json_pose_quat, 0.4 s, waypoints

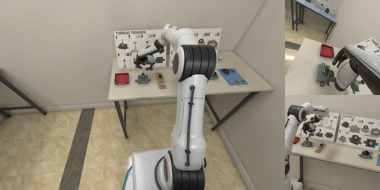R 704 54 106, -7 4 -100, 43 90 1, 13, tips 25 42 155, 24 91 157, 9 62 105, -14 57 94, -30 56 85. Camera 18 148 642, 64 -8 -77, -12 -99 0
{"arm": {"position": [0.704, 0.054, 0.106], "rotation": [0.038, -0.218, -0.975, -0.013], "gripper": 0.013, "thumb": [0.025, 0.042, 0.155], "index": [0.024, 0.091, 0.157], "middle": [0.009, 0.062, 0.105], "ring": [-0.014, 0.057, 0.094], "little": [-0.030, 0.056, 0.085]}}

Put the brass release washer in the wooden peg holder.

{"arm": {"position": [0.703, 0.064, 0.071], "rotation": [0.044, -0.218, -0.975, -0.021], "gripper": 0.014, "index": [0.025, 0.090, 0.157]}}
